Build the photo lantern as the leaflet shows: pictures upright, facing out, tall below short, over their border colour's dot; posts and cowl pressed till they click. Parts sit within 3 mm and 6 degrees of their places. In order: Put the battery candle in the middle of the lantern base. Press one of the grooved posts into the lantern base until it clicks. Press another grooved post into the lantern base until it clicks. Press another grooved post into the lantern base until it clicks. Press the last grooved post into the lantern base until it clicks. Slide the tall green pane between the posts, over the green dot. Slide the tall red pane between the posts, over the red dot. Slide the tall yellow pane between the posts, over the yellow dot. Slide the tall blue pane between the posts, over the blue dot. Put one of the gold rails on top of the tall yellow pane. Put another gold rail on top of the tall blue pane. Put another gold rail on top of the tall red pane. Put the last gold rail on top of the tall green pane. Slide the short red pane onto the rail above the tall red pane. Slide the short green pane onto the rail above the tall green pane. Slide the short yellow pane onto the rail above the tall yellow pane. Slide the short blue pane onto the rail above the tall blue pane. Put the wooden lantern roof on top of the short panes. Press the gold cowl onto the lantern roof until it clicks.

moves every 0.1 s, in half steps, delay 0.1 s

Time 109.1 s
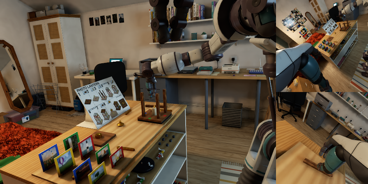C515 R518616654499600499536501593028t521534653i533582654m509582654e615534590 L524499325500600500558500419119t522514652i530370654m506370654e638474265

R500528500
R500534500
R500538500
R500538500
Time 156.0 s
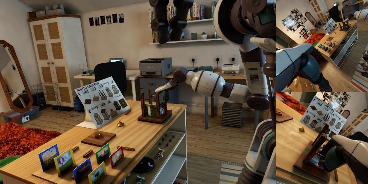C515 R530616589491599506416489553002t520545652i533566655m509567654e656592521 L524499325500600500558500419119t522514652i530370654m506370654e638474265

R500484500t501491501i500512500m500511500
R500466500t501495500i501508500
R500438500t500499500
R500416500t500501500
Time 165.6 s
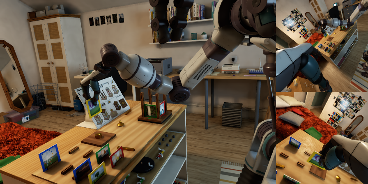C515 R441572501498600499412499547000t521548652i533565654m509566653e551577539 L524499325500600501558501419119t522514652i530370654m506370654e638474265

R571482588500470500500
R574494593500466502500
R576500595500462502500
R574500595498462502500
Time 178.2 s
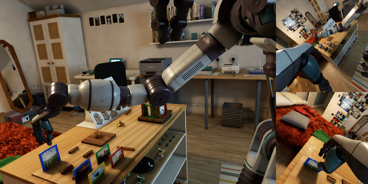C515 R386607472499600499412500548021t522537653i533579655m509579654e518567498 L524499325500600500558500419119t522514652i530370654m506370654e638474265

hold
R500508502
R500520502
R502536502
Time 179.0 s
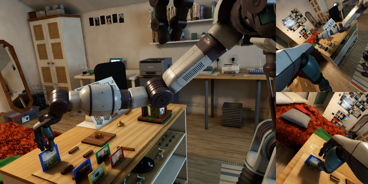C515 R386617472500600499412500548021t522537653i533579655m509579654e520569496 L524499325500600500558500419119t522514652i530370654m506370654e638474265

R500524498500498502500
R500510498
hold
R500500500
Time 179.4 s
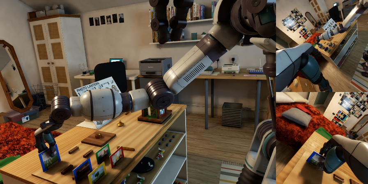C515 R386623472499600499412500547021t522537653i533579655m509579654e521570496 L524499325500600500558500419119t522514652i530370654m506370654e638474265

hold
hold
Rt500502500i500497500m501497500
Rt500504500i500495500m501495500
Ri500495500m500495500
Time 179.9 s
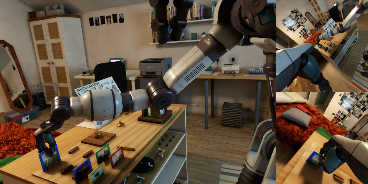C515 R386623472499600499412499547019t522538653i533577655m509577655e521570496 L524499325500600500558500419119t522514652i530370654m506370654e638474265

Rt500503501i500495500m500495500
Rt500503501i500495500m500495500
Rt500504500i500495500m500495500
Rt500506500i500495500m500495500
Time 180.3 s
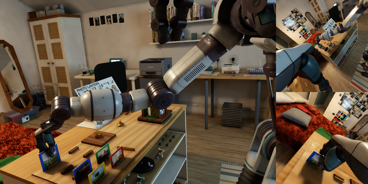C515 R386623472499600499412499547008t522542654i534571655m509570655e521570496 L524499325500600500558500419119t522514652i530370654m506370654e638474265

Rt499506500i500495500m500495500
Rt499505500i500496500
Rt500505498i500498499m499498499
Rt501513495i499495497m499495496
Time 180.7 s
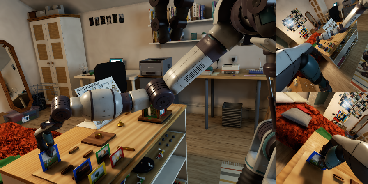C515 R386622472499600499412499547000t521546654i534566655m509566655e521570496 L524499325500600500558500419119t522514652i530370654m506370654e638474265

Rt502521491i498491495m499491494
R500496500t503522491i497490496m499490495
R500492502
R500482500
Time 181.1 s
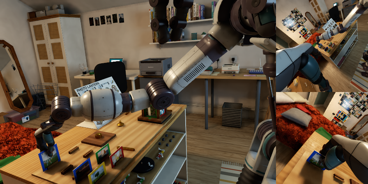C515 R386622472499600499412499547000t522549652i533566654m509566654e521570496 L524499325500600500558500419119t522514652i530370654m506370654e638474265

R500472500m499489495
R500466500
R500470500
R500482500
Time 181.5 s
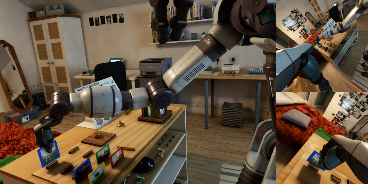C515 R386617472499600499412499547000t521548653i533566654m509565654e520569496 L524499325500600500558500419119t522514652i530370654m506370654e638474265

R500492500
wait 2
R500498502
R499498504500502500500
R501492508500506500500
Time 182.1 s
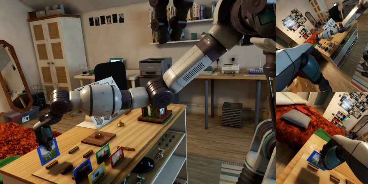C515 R386615472499600499412499547000t522548653i533566654m509565654e520569497 L524499325500600500558500419119t522514652i530370654m506370654e638474265

R504486517500510500500e497494510
R507470537500520498500
R510456558502530498500
R513444570502538498500
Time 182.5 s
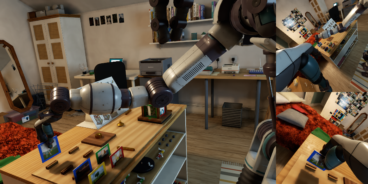C515 R387612476499600499416500554000t522548653i533566654m509565654e520568498 L524499325500600500558501419119t522514652i530370654m506370654e638474265

R516442575502542498500
R516438579503544496500
R516438579503544496500
R516436579503544496500
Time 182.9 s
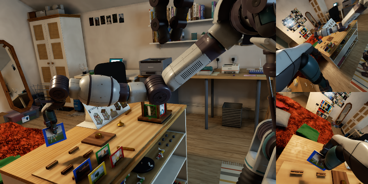C515 R390601491500600500434500575000t522548653i533566654m509565654e518565501 L524499325500600500558501419119t522514652i530370654m506370654e638474265

R516436579503542496500e477464519
R517438581503544496500
R515436583503544496500
R515438581503544496500
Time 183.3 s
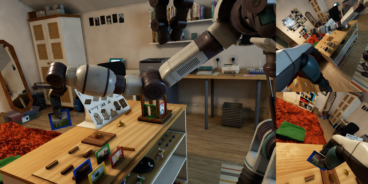C515 R393588507501600500459500591000t522548653i533566654m509565654e514559505 L524499325500600500558501419119t522514652i530370654m506370654e638474265

R516436579503544496500t502520492
R516440579503544496500
R516442577503542496500
R521452571503538496500
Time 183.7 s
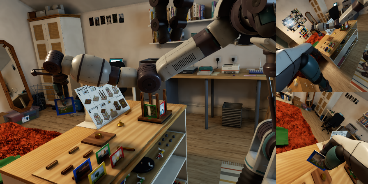C515 R396575523503600500489500599000t521548653i533566654m509565654e509550507 L524499325500600500558500419119t522514652i530370654m506370654e638474265

R526466562503534496500
R530478559502532498500e492494483
R537486555502530498500e493514447
R544498550503530496500e493520430
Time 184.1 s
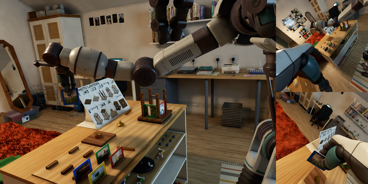C515 R401567537504600500514499599000t521548653i533566654m509565654e506544509 L524499325500600500558500419119t522514652i530370654m506370654e638474265

R550502551504532497500e494514439
R558502560504536497500e493506447
R567502572504540497500e492498457
R570506576503544494500e488490466
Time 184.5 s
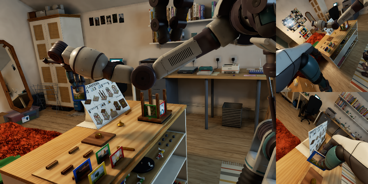C515 R411567549505600499536499593000t521548653i533566654m509565654e505547497 L524499324500600500558501419119t522514652i530370654m506370654e638474265

R570504576505544495500e487482478
R569502574505544495500e487476488
R568498576504544497500e486470498
R568500576503542494500e485466508
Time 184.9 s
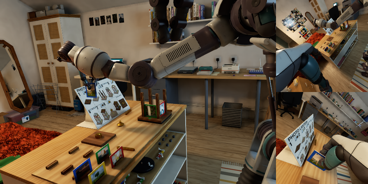C515 R426567564506600498563498578000t521548653i533566654m509565654e503545492 L524499325500600500558500419119t522514652i530370654m506370654e638474265

R570504576503542494500e486466516
R570500576503544496500e487462522
R573500572504544497500e487460524
R579500561503542496500e489464519
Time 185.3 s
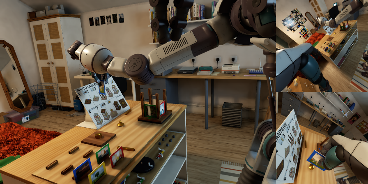C515 R440568579506600496583497555000t521548653i533566654m509565654e500538494 L524499325500600500558501419119t522514652i530370654m506370654e638474265

R584500550503542496500e489470509
R592500539503544496500e490474501
R597502531503544494500e490476499
R599500530503544494500e492474503
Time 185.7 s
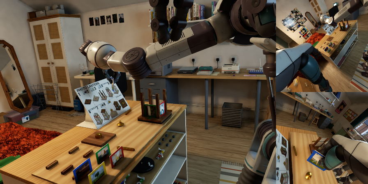C515 R457568590507600495596495527000t521548653i533566654m509565654e497531497 L524499325500600500558500419119t522514652i530370654m506370654e638474265

R599500530503542496500e493472509
R601500530501542496500e494472515
R601500530501544496500e495470524
R601500530501544494500e496472532
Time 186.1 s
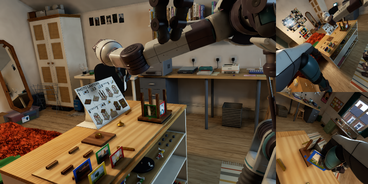C515 R477568596506600494600493497000t521548653i533566654m509565654e496526498 L524499325500600500558501419119t522514652i530370654m506370654e638474265

R599500530503544496500e497464534
R597500529503542496500e495446538
R589504526501538496500e495434540
R570514520501530496500e495446536
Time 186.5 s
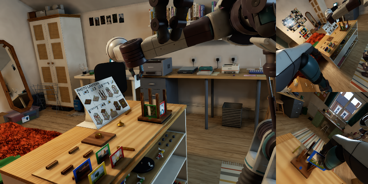C515 R497568602506600493594492467000t521548653i533566654m509565654e495518504 L524499325500600500558501419119t522514652i530370654m506370654e638474265

R546520514500520498500e498464528
R521520507500510498500e500478516
R506514503e501486508
Re500494502
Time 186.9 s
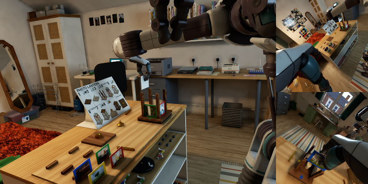C515 R508571605506599492588491453000t521548653i533566654m509565654e494509510 L524499325500600500558501419119t522514652i530370654m506370654e638474265

hold
hold
R500500500
Rt501520493
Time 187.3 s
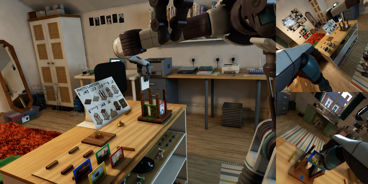C515 R508572605507599492588490453000t521548653i533566654m509565654e494509510 L524499325500600500558500419119t522514652i530370654m506370654e638474265

R500502498
R501500496e496484497
R503502496500498502500e496474497
R503500496e496472497
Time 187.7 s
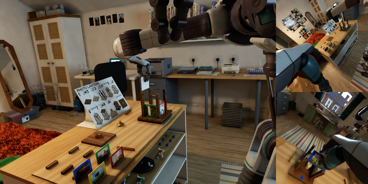C515 R508573605507599492588490453000t521548653i533566654m509565654e494508510 L524499325500600500558500419119t522514652i530370654m506370654e638474265

Re498486498
hold
hold
hold
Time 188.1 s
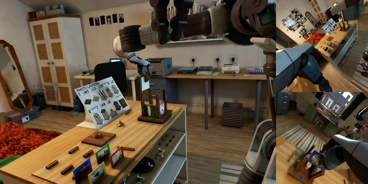C515 R508573604506600492588491453000t521548653i533566654m509565654e494504509 L524499325500600500558500419119t522514652i530370654m506370654e638474265

R500500500
hold
R500502498e500492502
R500506498498500500500e499486504
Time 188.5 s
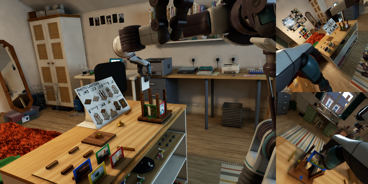C515 R508573604506600492588491453000t521548653i533566654m509565654e494504509 L524499325500600500558500419119t522514652i530370654m506370654e638474265

R500508500e499482506
R500512500e499484506
R500508502e499482506
R501506504e501482508
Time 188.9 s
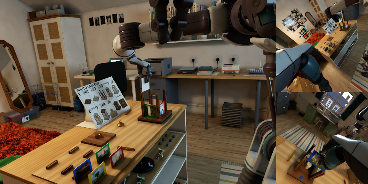C515 R508575604506599491588491453000t521548653i533566654m509565654e494501510 L524499325500600500558500419119t522514652i530370654m506370654e638474265

R504506503e501484506
R500508498502500498500e500484502
R497508496506500497500
R495510491509500495500
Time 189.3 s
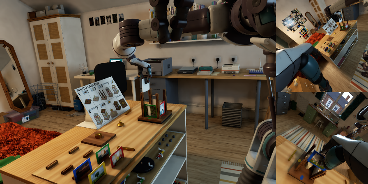C515 R508576604507599492588490453000t521548653i533566654m509565654e494498512 L524499325500600500558500419119t522514652i530370654m506370654e638474265

R495508493
hold
hold
hold
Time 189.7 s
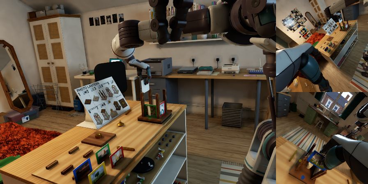C515 R508577603509600496588490453000t521548653i533566654m509565654e493499509 L524499325500600500558500419119t522514652i530370654m506370654e638474265

hold
R502508500
R502518500
R502538500
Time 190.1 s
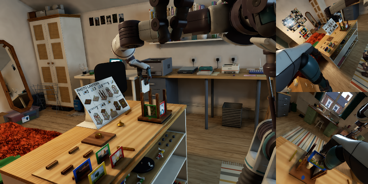C515 R508578604508600495588490453000t521548653i533566654m509565654e493499509 L524499325500600500558500419119t522514652i530370654m506370654e638474265

R502556500e505526507
R500576500e507536511
R500584500e510542513
R500594498e512552514
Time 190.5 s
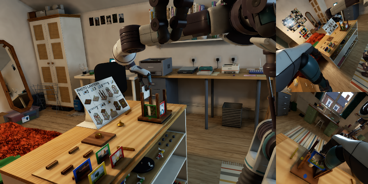C515 R508591604509600495588490453000t521548653i533566654m509564654e494505511 L524499325500600500558501419119t522514652i530370654m506370654e638474265

R500588500e514550514
R500588500e514550514
R502578500e514544514
R500560500e511532510
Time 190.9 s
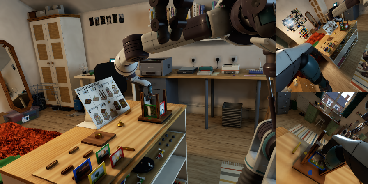C515 R508609604509599495588490453000t521548653i533565654m509564654e497516514 L524499325500600500558501419119t522514652i530370654m506370654e638474265

R500540500e509522507
R502524500
R500514500
hold
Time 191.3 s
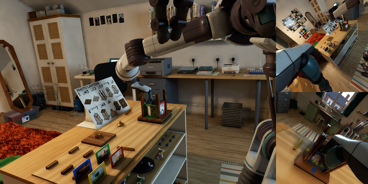C515 R508617604509599495588490453000t521548653i533565654m509564654e499521516 L524499325500600500558501419119t522514652i530370654m506370654e638474265

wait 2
R500502500t501516494i499493497m499493496
R500500500t500505498i500498499m500497499
Rt500499500i500501500m500501500
hold
Ri500501500m500501500
Rt500499500i500501500m500501500
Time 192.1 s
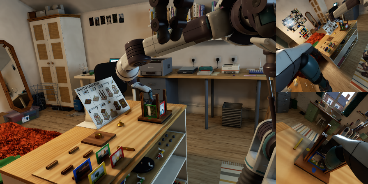C515 R508617604509600495588490453001t521546653i533567654m509566654e499522516 L524499325500600500558500419119t522514652i530370654m506370654e638474265

Rt500497500i500503500m500503500
R500498500t500493500i500507500m500509500
R500488500t500491500i500510500m500512500
R500472500t500492500i500510500m500511500
R500448500t500496500i501507500e487466488
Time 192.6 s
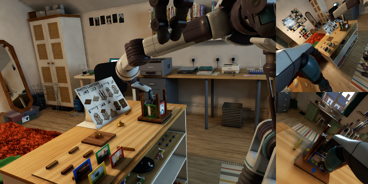C515 R508616604509600495588490453018t521538653i533576654m509576654e499521516 L524499325500600500558500419119t522514652i530370654m506370654e638474265

R500428500e484454486
R500414498e484448484
R500408498e486450482
R500404500e486448482
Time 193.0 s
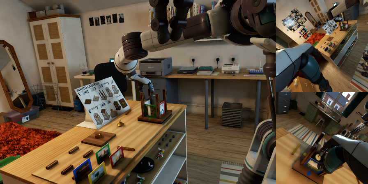C515 R508601603508600496588491453025t521535653i534581654m509581654e496513513 L524499325500600500558500419119t522514652i530370654m506370654e638474265

R502404500e488448484
R508404499500494500500e487446478
R514400500502490502500e488442468
R523400497501482504500e487438462
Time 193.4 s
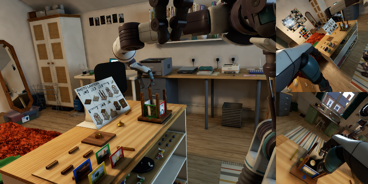C515 R509581604507600496589492455025t521535653i534581654m509581654e493502509 L524499325500600500558500419119t522514652i530370654m506370654e638474265

R531400496501478504500e489406462
R535398497503474504500e496366467
R537398497503472506500e508342473
R535404497503474504500e519346476
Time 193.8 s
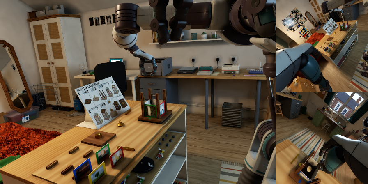C515 R515560603503600499595497470025t521535653i534581654m509581654e491482502 L524499325500600500558500419119t522514652i530370654m506370654e638474265

R533416496503476504500e527364481
R522434499502482502500e528390488
R514456500502488500500e525420495
R506482501e512460500
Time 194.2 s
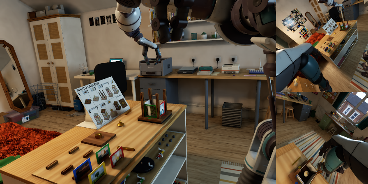C515 R521544603499600500599501484025t521535653i534581654m509581654e496454498 L524499324500600500558500419119t522514652i530370654m506370654e638474265

R500494502500498500500
hold
hold
hold
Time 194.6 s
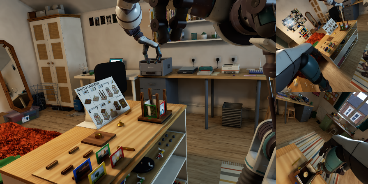C515 R521543603500600500599500486025t521535653i534581654m509581654e498448498 L524499325500600500558500419119t522514652i530370654m506370654e638474265

hold
R500502500
R500504502
R501510506500500502500e497510504
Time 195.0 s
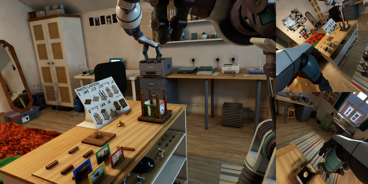C515 R521543603500600500599500486025t521535653i534581654m509581654e498448498 L524499325500600500558501419119t522514652i530370654m506370654e638474265

R503512508497500504500e497514508
R505516511497500506500e496518512
R504520513497500506500e496520516
R506522515497502506500e496524518
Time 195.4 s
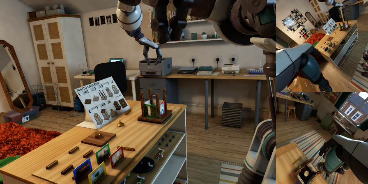C515 R522546604497600499599503486025t521535653i534581654m509581654e497451500 L524499325500600500558500419119t522514652i530370654m506370654e638474265

R506526517497502508500e495528522
R507528519497500510500e495530522
R507530523497500510500e495534525
R509532525497500510500e496540528
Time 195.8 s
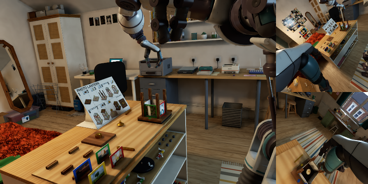C515 R523551608491600496599508485025t521535653i534581654m509581654e496456504 L524499325500600500558501419119t522514652i530370654m506370654e638474265

R510534530496500512500e498544530
R512536534498498514500e498546532
R515538538498498514500e497550536
R515538540500498514500e499554536
